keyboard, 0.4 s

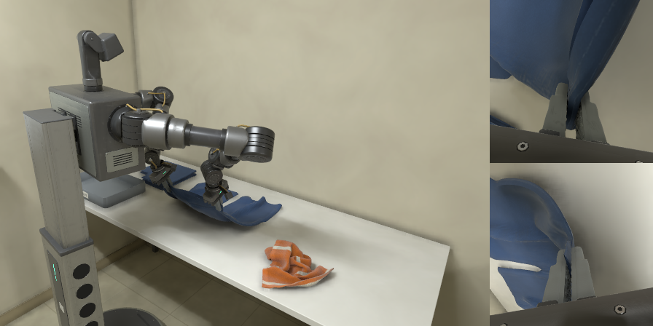R -81 707 1309, 13 92 37, -52 38 -76, 3. L -333 735 1531, 30 92 26, -52 38 -76, 11. Base. Camera 850, 1 36 93, 100 -4 0

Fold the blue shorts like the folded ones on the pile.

R> f1 s1 x3 L> f1 x5
